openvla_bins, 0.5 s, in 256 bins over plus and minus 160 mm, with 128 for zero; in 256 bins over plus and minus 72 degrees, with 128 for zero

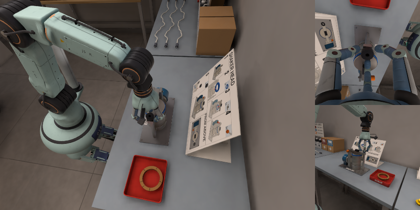R -30 42 631, 9 58 81, -82 -41 39, 41, tips 0 -29 146, 25 14 146, -25 15 146. Camera 731, -9 -58 -81

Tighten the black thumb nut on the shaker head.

128 128 128 128 128 127 57 128 132 128 123 126 128 132 126 128
